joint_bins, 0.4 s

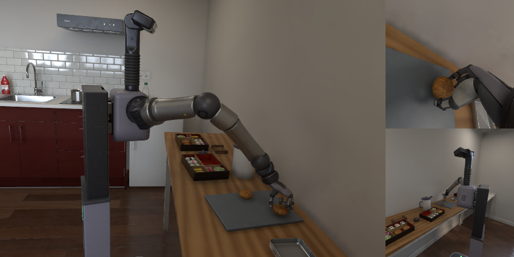R joints 125 54 5 81 71 25 -92, 517 -491 40, 0 0 -100, 72 -69 0, 35, tips 13 6 104, 12 72 105, 5 37 58, -8 35 52. Torso joints 819. Base. Camera -185 -1180 557, 40 88 -25, 91 -40 7

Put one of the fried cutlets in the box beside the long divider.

194 135 102 180 114 148 121 65 128 128 128 128 128 128 128 128 128 128 128 128 129 128 128 128
